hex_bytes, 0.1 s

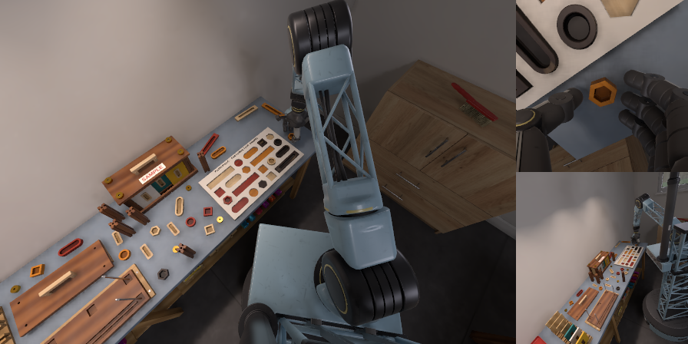R 182 905 733, 0 100 0, -15 0 99, 50, tips 0 -38 176, 30 36 178, 0 36 178, -30 36 178. Base. Camera 1723, 0 87 49, 100 0 0

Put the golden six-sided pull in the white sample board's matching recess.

7F57F7838800800800AAC800800800800800800800800800800800800800800800
